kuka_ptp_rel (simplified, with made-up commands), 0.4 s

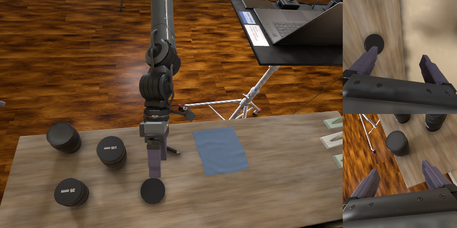R joints 55 32 -74 72 -57 8 -133, 526 -78 1041, -1 63 -77, 95 -23 -20, 94. L joints 20 29 -23 69 -14 -27 -65, 676 350 1010, 78 -3 -63, 60 -28 75, 94. Torso joints 668. Camera 813 312 1515, -49 16 -86, 14 98 10

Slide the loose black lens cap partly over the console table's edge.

R: PTP_REL {A1 -0.05, A2 -0.01, A3 -0.03, A4 -0.01, A5 0.06, A6 -0.01, A7 -0.02}
L: PTP_REL {A1 -0.06, A2 -0.05, A3 0.07, A4 -0.05, A5 0.03, A6 0.06, A7 -0.10}
SET_torso({t1 -35.6})
